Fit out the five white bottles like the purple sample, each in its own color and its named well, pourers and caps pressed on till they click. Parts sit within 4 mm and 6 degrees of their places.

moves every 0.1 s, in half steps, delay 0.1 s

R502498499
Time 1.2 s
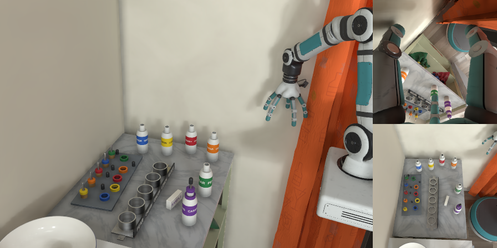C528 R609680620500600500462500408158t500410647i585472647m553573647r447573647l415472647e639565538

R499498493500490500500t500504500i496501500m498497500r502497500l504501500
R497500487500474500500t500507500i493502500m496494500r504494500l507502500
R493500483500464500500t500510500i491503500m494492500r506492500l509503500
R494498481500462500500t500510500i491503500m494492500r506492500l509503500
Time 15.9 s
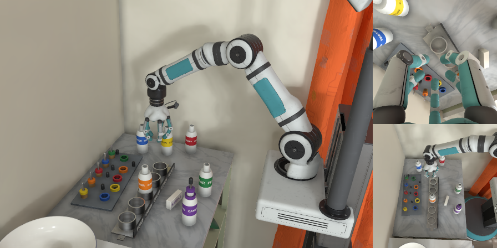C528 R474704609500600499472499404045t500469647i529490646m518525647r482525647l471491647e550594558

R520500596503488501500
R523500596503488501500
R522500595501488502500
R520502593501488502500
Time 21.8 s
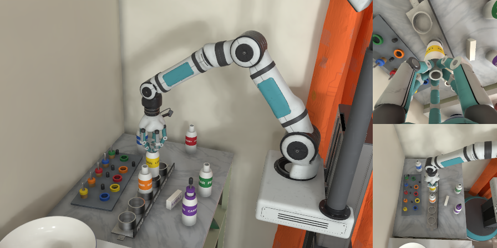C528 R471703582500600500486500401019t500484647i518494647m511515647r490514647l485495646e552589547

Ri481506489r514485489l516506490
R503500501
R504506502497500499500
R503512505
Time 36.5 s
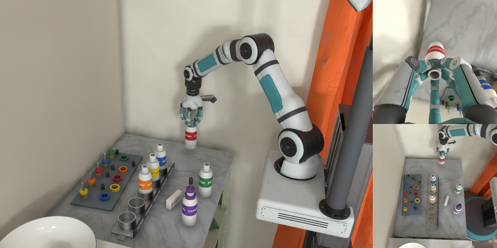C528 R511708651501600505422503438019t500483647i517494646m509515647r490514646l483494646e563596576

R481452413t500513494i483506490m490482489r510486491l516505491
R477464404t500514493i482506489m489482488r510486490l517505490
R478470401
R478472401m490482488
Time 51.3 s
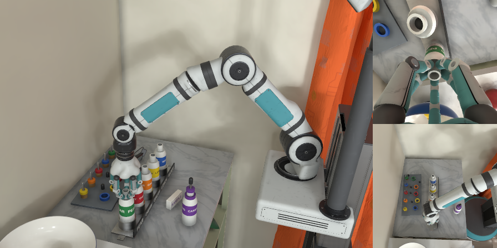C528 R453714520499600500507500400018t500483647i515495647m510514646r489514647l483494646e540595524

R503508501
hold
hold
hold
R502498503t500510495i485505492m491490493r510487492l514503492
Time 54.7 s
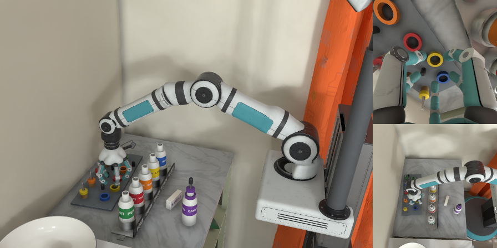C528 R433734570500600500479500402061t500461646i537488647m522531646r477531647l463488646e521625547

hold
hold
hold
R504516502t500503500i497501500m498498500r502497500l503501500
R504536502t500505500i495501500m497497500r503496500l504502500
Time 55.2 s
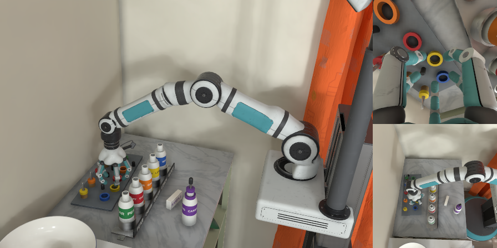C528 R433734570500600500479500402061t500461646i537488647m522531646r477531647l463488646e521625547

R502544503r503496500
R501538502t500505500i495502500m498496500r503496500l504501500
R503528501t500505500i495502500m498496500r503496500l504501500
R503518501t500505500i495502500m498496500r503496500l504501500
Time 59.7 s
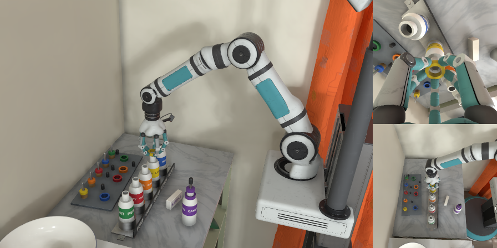C528 R471709583501600499479500402034t500476646i524492647m515520646r485520646l477493646e549591549

R503508501
R502508499
R502510499
R503510501
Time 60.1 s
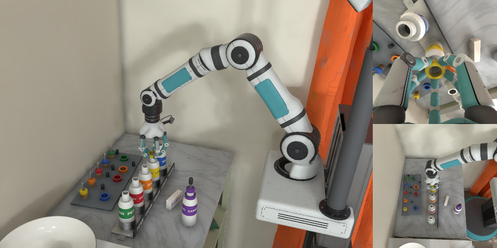C528 R471711583501600499479500402034t500476646i524492647m515520646r485521646l477493646e548592549

R503508501
R503508501
R503510501
R503510501
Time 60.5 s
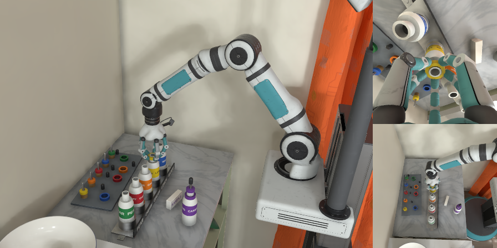C528 R471714583501600499479500402034t500476646i524492647m515520646r485521646l477493646e548592549

R503510501
R503510501
R503506501
R503502501
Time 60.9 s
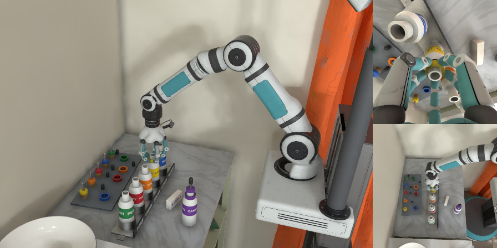C528 R471716583501600499479500402034t500476646i524492647m515520646r485521646l477493646e546593550

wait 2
Rt500509496i485504493m491489494r510489493l509503496
R503496501t500504499i494502498m496495498r504495498l504501499
Rt500499500i501500500m501500500r500501500l499500500
hold
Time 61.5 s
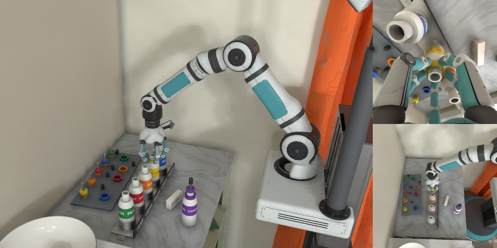C528 R471717583501600499480500402034t500475646i524492647m515521647r485521646l476493646e546593550

R503496501m500501499r500501499
R500492500t500499499i500500499m500501499l499500499
R500474500t500498500i502499500m501502500r499502500l498499500
R499454503t500493500i506497500m503505500r496505500l494498500
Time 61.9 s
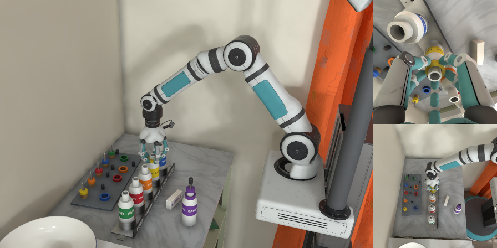C528 R471716583501600499479500402038t500474646i526492647m517522646r484522646l475492646e547593550

R490440517501494502500t500491500i509497499m505507500r494508500l491497500
R477444533503484501500t500489500i511496499m506509500r493509500l489496500
R462472548503476501500t500489500i511497500m507509500r493509500l488496500
R452504557502470503500t500489500i511496500m507510500r494509500l488496500
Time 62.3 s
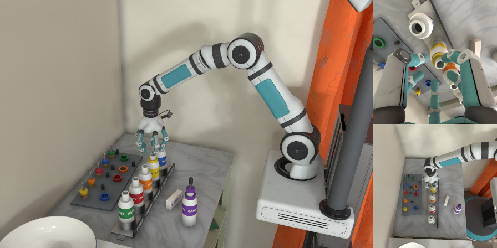C528 R468705586500600501485501401055t500465646i533489646m521529646r479529646l467490646e549591549

R450524561503466505500t500491500i509497500m505508500r495508500l490497500
R450530561505466504500i506498500
R450532561505466504500
R450532561506466505500m501501500r499501500
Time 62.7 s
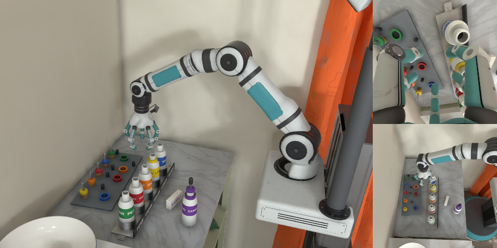C528 R457709599498600502510503400078t500453646i545485646m528538647r473538646l455486646e541601556

R452532560506466505500
R452532560505468507500
R450536561505468507500
R452540560506468505500
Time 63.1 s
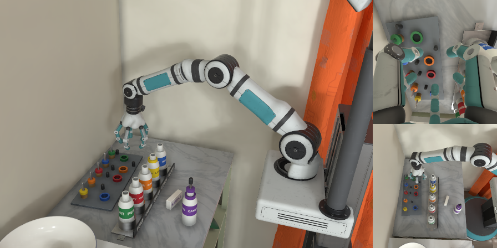C528 R446716613494600505534506406080t500452646i546485646m528539647r472539646l454485646e533616564

R457552554505474504500
R463560545502482503500
R478556528
R491542511
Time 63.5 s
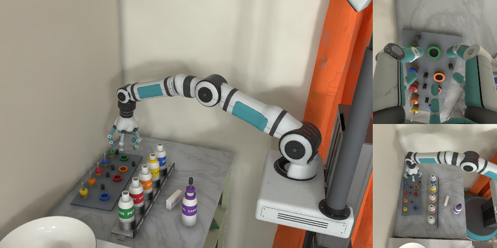C528 R436727624491599505552509415080t500452646i546485646m528539647r472539646l454485646e526638570

R498520501
R502504499501500502500
hold
hold
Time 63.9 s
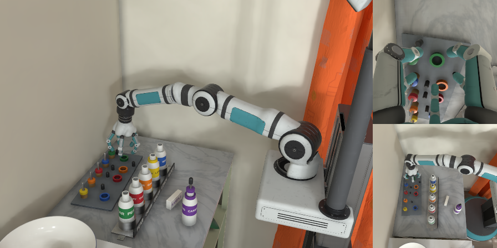C528 R434733626491599506553510416080t500452646i546485646m528539647r472539646l454485646e525645571

R503516498t500501500i499500500m499499500r501499500l501500500
R503536498t500504500i496501500m497496500r503496500l504501500
R503544498
R503538498t500504500i496502500m497496500r503496500l504501500
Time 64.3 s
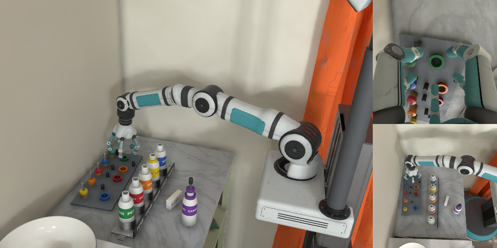C528 R434737626490599506553510416078t500453646i545485646m528538647r473538646l455486646e524647572

R503528498t500504500i496502500m497496500r503496500l504501500
R504518499t500504500i496502500m497496500r503496500l504501500
R509508496499500498500t500504500i496501500m497496500r503496500l504501500
R514502493497500495500t500504500i496501500m497496500r502496500l504501500
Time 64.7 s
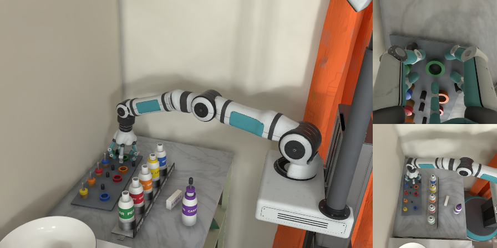C528 R434744626490599506553510416066t500459646i540487646m524533646r476533646l460487646e524651572

R518502490495500493500t500504500i496501500m498497500r502496500l504501500
R518502490495500493500t500504500i496501500m498497500r503496500l504501500
R518502490497500492500t500504500i496501500m498497500r503496500l504501500
R516500491497500492500t500504500i496501500m498497501r503496500l504501500
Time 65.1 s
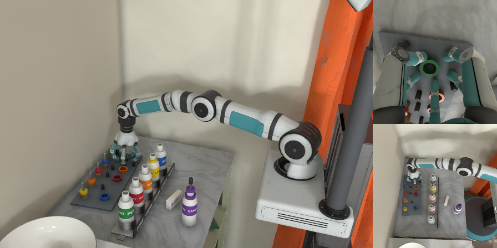C528 R437745624495600503553505415054t500464646i535489646m520528646r479529646l464488646e524651572

R510500493t500504500i496501500r503497500l504501500
Rt500504500i496501500m498497500r503497500l504501500
Rt500504500i496501500m497497500r503497500l504501500
Rt500504500i496501500m497497500r502497500l504502500
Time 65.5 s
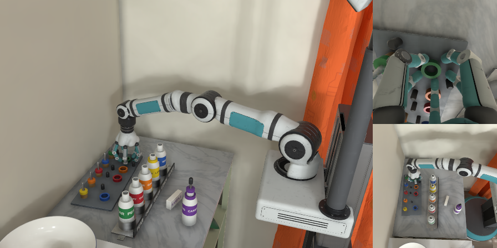C528 R439745623499600501553502415045t500468646i531490646m518524646r482524646l469489646e524652572

Rt500504500i496502500m498497500r502497500l504502500
Rt500504500i496502500m498497500r502496500l504502500
Rt500499500i496502500m498497500r499500500l504501500
Ri496501500m498497500r499501500l504501500
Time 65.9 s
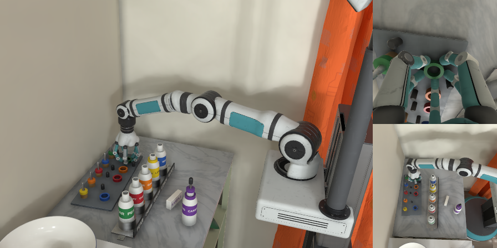C528 R439745623498600501553502415037t500473646i526492646m515521646r484522646l473491646e524652572

R504500499i496501500m500501500l499500500
Rt500502499i498500499m499498499r501498499l502501499
Rt500506498i493502496m496494497r505493497l508503496
Rt500510496i488504493m492489494r509488494l515505493
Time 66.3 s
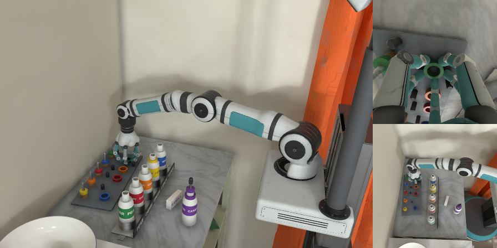C528 R439745623499600501553502415037t500472646i523492646m514520646r484522646l473491647e524651572

Rt500510496i486505493m491488493r509488493l516505493
hold
hold
Rr508489494
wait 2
R502474499
R502448496
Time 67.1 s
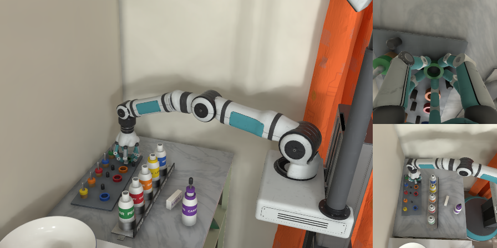C528 R439746623498600501553502415033t500474646i522493645m514519645r485520646l474492646e524651572

R506428477
R509422453
R512430429
R515448412
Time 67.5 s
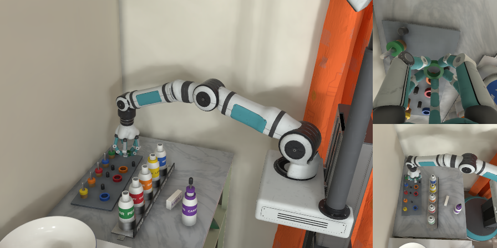C528 R440732618498600502553502415033t500474646i522493645m514519645r485520646l474492646e525636569

R515460405
R516464404
R515466402
R515466402
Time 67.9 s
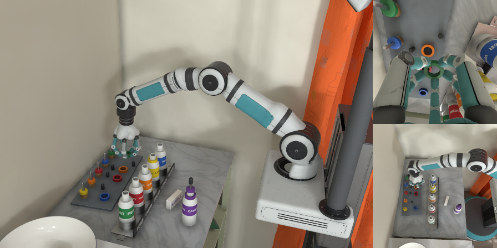C528 R443723598498600502553503415033t500474646i522493645m514519645r485520646l474492646e529617558

R515468402
R515468402
R515466402
R516466404
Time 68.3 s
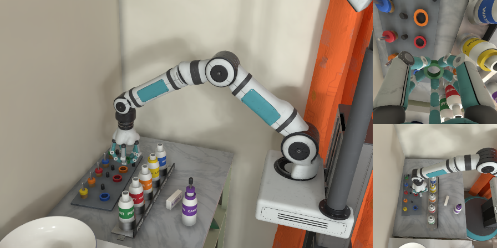C528 R446716576498600502553503415033t500474646i522493645m514519645r485520646l474492646e533605547

R516468404
R516468404
R516468404
R516468404t500509496i488504494l515504493
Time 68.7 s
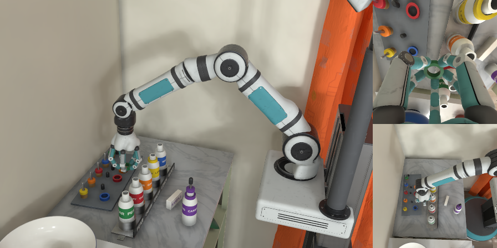C528 R449709554498600502553503415033t500474646i522493645m514519645r485520646l474492646e538597537

R515468402
R515470402
R516486407
R515504417
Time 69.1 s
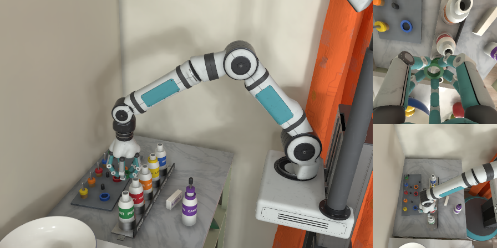C528 R451702532498600502553503415033t500474646i522493645m514519645r485520646l474492646e543592528

R510522447
R506530477
R504520495
R503506501497500499500
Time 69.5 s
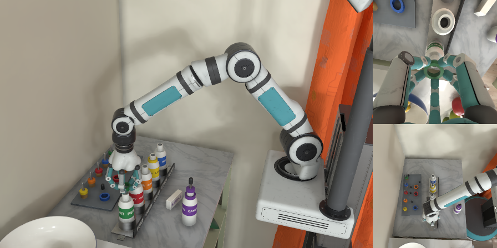C528 R453706519498600502553503415033t500474646i522493645m514519645r485520646l474492646e543593523

hold
hold
hold
R504502502
R505506504501500502500
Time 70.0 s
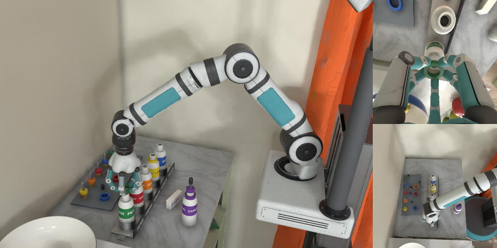C528 R453707519499600501553501415033t500474646i522493645m514519645r485520646l474492646e542593523

R505508504
R501508502
R501508502
R503508501
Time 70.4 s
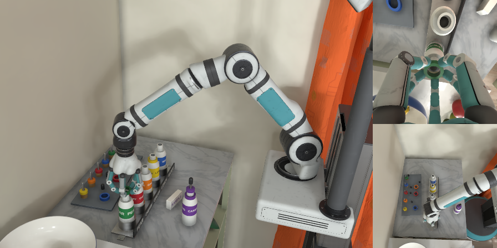C528 R453710519498600501553502415033t500474646i522493645m514519645r485520646l474492646e542593523

R504510502
R504510502
R503508501
R503508501
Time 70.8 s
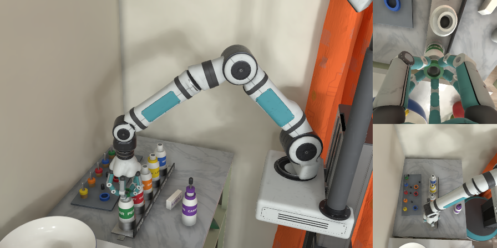C528 R454712519498600501553502415033t500474646i522493645m514519645r485520646l474492646e541594523

R501510502
R502510503
R504508502
R503508501i488504495m491489493r509489494l516503493
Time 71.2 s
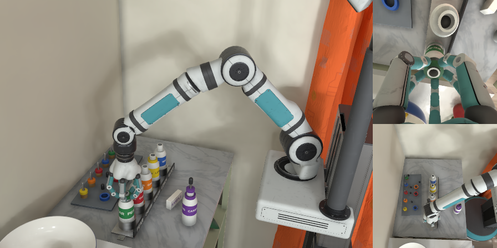C528 R453715519498600501553502415033t500474646i522493645m514519645r485520646l474492646e540595523

R503508501
R501508502
hold
hold
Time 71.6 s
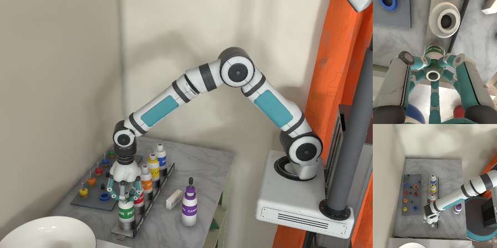C528 R453717519498600501553502415033t500474646i523493646m514519645r485520646l475491646e539596523

R504498502
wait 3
Rt500505498i494502497m495495497r505494497l508502497
R503496501t500499500i499500500m500499500r500499500l501500500
Ri501500500m500501500r500501500l499500500
R503496501m500501500r500501500
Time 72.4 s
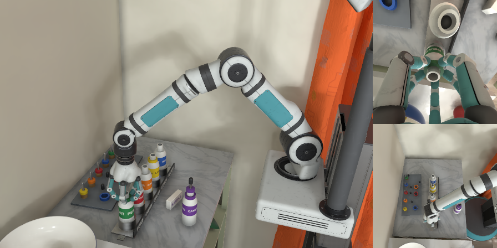C528 R454717519498600501553502415035t500472646i523492646m514519646r485521646l473491647e539596523

Rt500500499i501500500m500501500r500501500
R503490501t500499500i501500500m501501500l499499500
R501470502t500495500i505498500m503504500r497504500l496498500
R500448507t500494501i507498500m505506500r496505500l494498500
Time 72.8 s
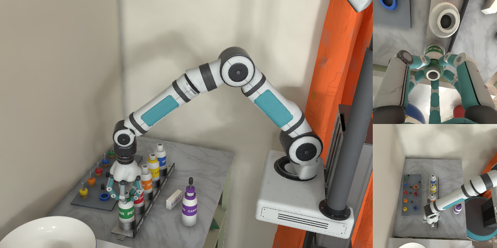C528 R454715519498600501553502415038t500471646i525492646m515521646r484522646l472491647e539596523

R496436529499504503500l496499500
R487438555499510506500i504499500
R478466581500516510500
R475498597500520514500
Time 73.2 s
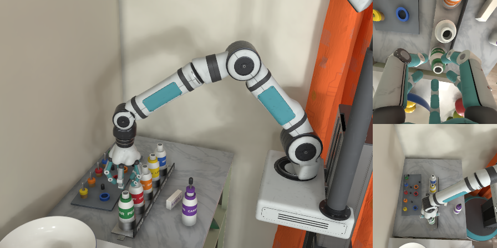C528 R451703527495600501549504413050t500466646i531490646m520527646r481527646l468489647e544592526

R473514601499522516500m500501500
R473518601499524516500i501500500
R473520601501524516500
R474520600501524516500
